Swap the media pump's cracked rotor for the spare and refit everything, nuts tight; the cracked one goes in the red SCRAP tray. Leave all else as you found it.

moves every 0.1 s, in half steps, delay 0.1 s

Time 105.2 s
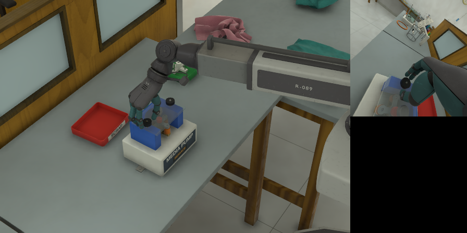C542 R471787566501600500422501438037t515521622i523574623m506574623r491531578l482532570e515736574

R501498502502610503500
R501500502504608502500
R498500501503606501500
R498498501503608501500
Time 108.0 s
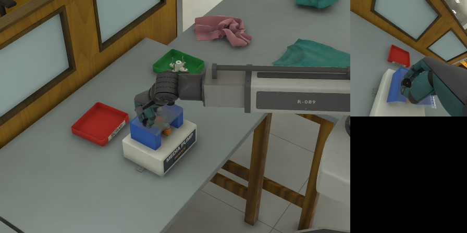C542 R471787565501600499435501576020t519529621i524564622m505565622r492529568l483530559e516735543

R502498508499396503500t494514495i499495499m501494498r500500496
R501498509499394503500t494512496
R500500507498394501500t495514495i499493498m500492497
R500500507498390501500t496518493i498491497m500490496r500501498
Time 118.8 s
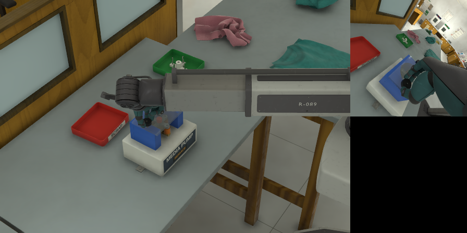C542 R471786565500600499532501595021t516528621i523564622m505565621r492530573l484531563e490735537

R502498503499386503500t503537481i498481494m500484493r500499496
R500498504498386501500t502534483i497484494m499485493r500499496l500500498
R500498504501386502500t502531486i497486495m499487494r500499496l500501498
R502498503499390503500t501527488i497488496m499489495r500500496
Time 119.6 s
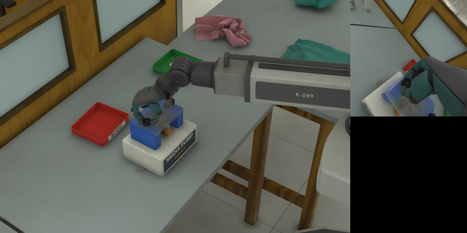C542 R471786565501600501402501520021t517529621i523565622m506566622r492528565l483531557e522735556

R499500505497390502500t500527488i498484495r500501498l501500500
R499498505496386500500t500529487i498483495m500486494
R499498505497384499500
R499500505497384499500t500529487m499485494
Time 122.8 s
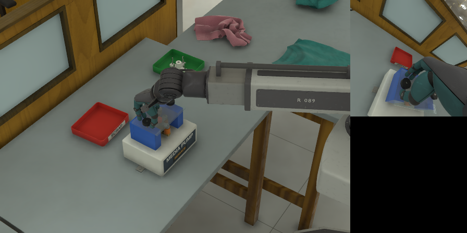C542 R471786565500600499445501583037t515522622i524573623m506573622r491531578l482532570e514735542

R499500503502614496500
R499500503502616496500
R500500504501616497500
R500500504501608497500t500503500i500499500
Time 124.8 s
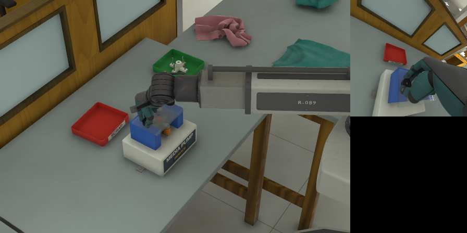C542 R471786565501600499446501584020t519529622i524563622m506565623r492529570l484530560e513735541

R504498507501394502500t493508498i499500500m501496499r500500496l500500498
R502500508501396502500m500493498r500500496l500501499
R501500509499396503500t496515495i499495499m500490496
R501500509498392501500t497522491i498490497m499486494r500501498
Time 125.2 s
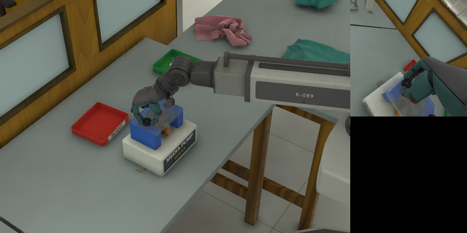C542 R471786565501600501402501518023t516528622i524565623m507567623r492528566l483530557e522735556

R498500508498388501500r500501498
R498500508498386501500t497522491i498490497m499485494
R498500508497386499500t498527489i498488497m499484494
R495498507497384499500t499530486i498486496m499482492
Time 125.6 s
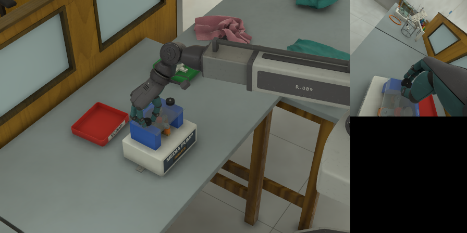C542 R471786565500600502420501439021t516529622i524564622m506567623r492529565l483531557e514735575

R495496507497384499500
R496496505497384499500t499528487i497488496
R495494503497386499500t499525489i497489497m500482493
R495494503499410498500t500524490i497490497m500483493
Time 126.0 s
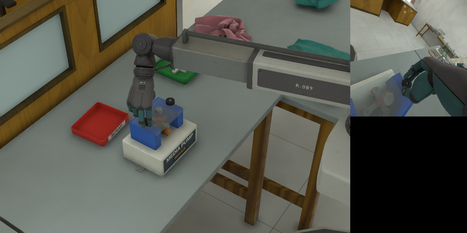C542 R472786565499600501496501400020t514530621i525563622m506567623r492529564l483531557e492735584

R497496502499444498500t500523490i498490497
R497498502499472498500t500521492i498491498m499485495
Rt500520492i498492498m498485494
R497500499500498500500t500519493
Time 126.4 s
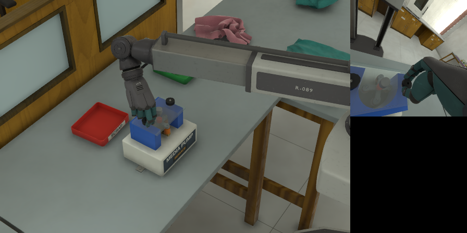C542 R471785566500600500541500409021t513530621i524564622m507568623r492529564l483531557e480735581

R497500499t500517494i498492498m499485494
Ri499492498
R496492500500504500500i499493498
R496480500500510500500t500517494m500486495
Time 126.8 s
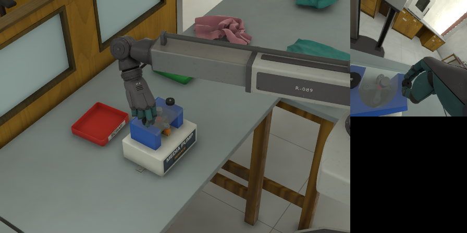C542 R471785566500600500543500410021t514530621i524564622m506568623r492529564l483531557e479735581

R497470499498518501500t501516494
R500466496498528501500i499494499m499487495
R499478487500534500500i499495499
R500494477500536500500
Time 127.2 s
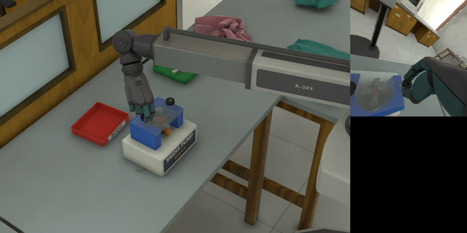C542 R471779565500600500530500405021t513529621i524563622m507568623r492529564l483531557e482730582

R499510463500544500500
R498520453501554502500
R498528445501562502500t503516495
R500534437498570501500
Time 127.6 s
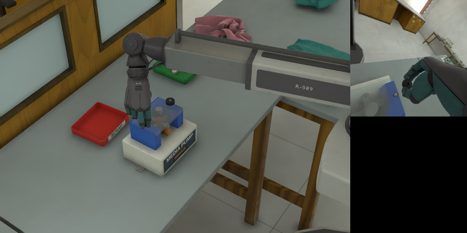C542 R470781557500600501497501400021t513529621i524563622m506568623r492529564l483531557e491731576

R499544436498574501500
R499552438501574502500
R500560440501574502500
R500568440499574503500
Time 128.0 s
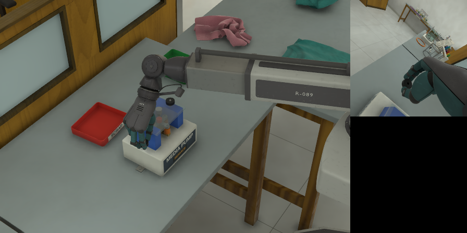C542 R470791543501600501445501417021t514529621i524564622m506567623r492529564l483531557e506739561

R499574443499572503500
R500578444501572502500
R500574449501568502500
R500566456501558502500
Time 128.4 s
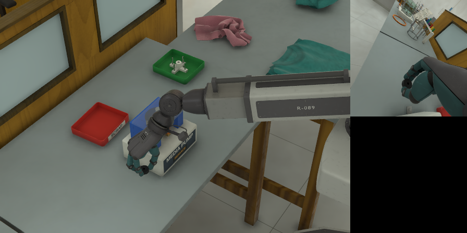C542 R470807530501600500409501459021t514529621i524564622m506567623r492529564l483531557e517752542

R499560466501544502500
R499556475501532502500
R501548486501518502500
R500538496501508502500t502515495m500489496
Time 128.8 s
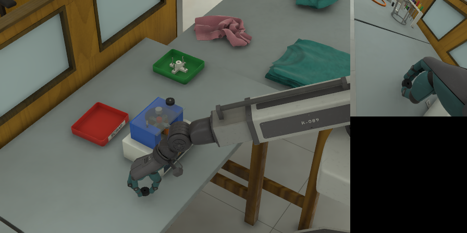C542 R469820522500600499400500494021t514529621i524564622m506567623r492529564l483531557e521763527

R500526500500502500500t501507498i499498499m500495498r500500499
R501516502t500499500i500501500m500501500r500500501l500500501
R499506503r499500500l499500500
Rt500499500m500501500r500500499l500500499
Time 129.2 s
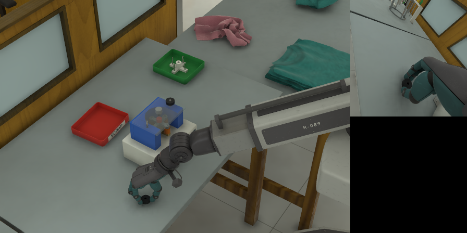C542 R469826521500600500400500497022t515529622i524564622m506568623r492529565l483531557e521768526

Ri500501500m500501500r500500499l501500500
Rt500498500i500502500m500502500l501500500
Rt500494500i500507500m500506500r500500502l500500502
Ri500507500m500505499r500499505l500500504
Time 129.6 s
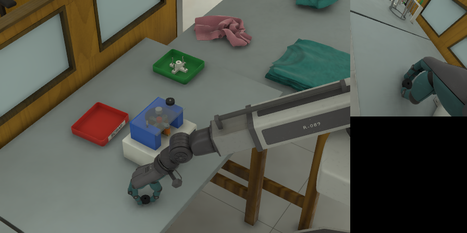C542 R469827521500600500400500497026t514527622i524566622m506570623r492529565l483531556e521768526

Rt500498500i500504500m500501499r499501510l500500509
Rt501497501i500505501m500502500l500501510
Rt501497500r499502507l500501509
Rr500501503l500501506
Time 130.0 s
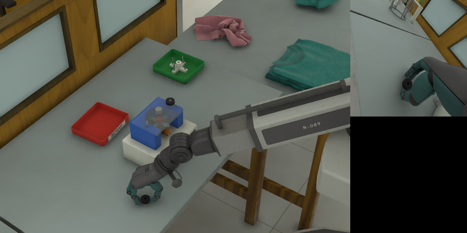C542 R469827521500600500400500497036t514522622i524572622m506574623r492529572l483531563e521769526

Rt500499500r500501502l500501502
Rl500501502
R499496503
R499486503
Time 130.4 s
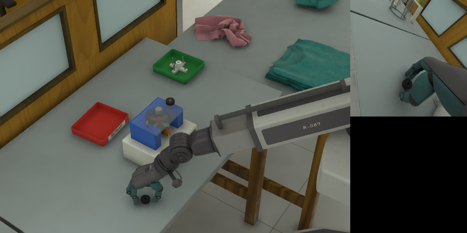C542 R469827521500600500400500497041t515519622i524576623m506576623r491531578l482532569e521769526

R501470502
R502450503500502500500l500500501
R503432512500510500500
R505418525500522500500
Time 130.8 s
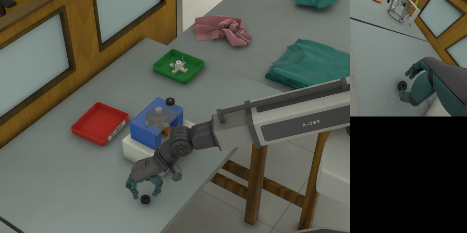C542 R469820521500600500400500498041t515520622i524576623m506576623r491531578l482532570e521763526

R508414537500536500500t500502500i500498500m500498500
R512422549500550500500
R515434558500562500500
R516440567502568499500
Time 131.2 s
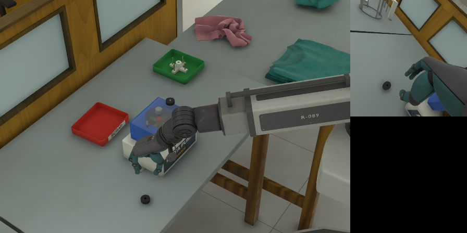C542 R472800530500600499404500529038t515521622i524574623m506574623r491531578l482532570e524748526

R516440572502572499500
R518444571502574499500
R519448572502576499500
R518452575502574499500
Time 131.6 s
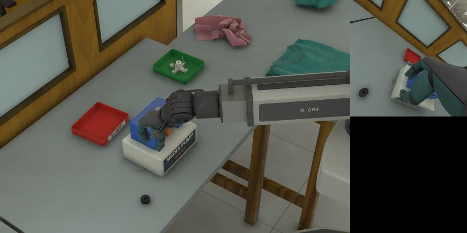C542 R476787545499600499434500575038t515521622i524574623m506574623r491531578l482532570e523737526

R518456575502574499500
R518462575501574497500
R518468575501574497500
R518472575502574499500
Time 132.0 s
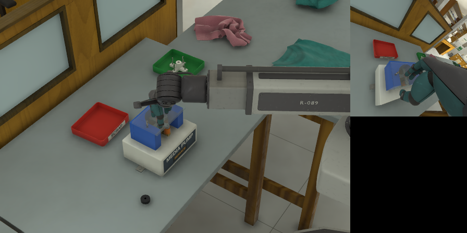C542 R481778561499600499485501599038t515521622i524574623m506574623r491531578l482532570e515729532

R519476577502574499500
R519480579501574497500
R519484577499572498500
R518488571499568498500
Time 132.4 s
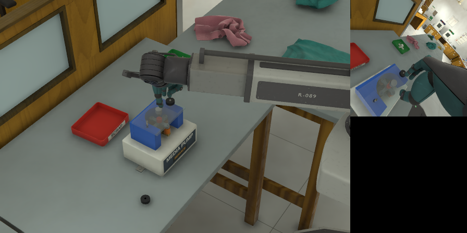C542 R485772577499600500540501592038t515521622i524574623m506574623r491531578l482532570e504724544

R515496561501558497500
R511508547501548497500
R508524533499536498500
R505538520500526500500
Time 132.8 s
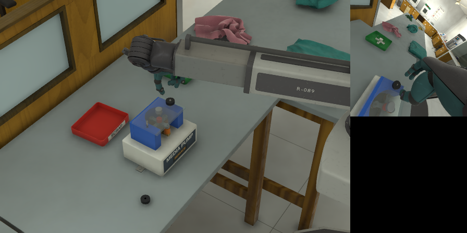C542 R488773589499600500574500567038t515521622i524574623m506574623r491531578l482532570e495723560

R502538511500518500500
R501528506500510500500
R502520503500504500500
R501510502
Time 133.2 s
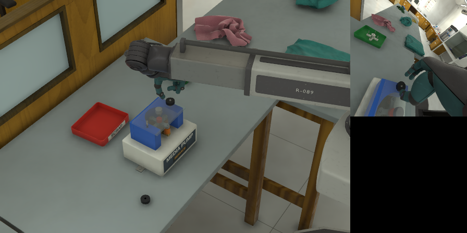C542 R489780590499600500581500558038t515521622i524574623m506574623r491531578l482532570e493730565

R499504503
hold
hold
R501508502499512498500
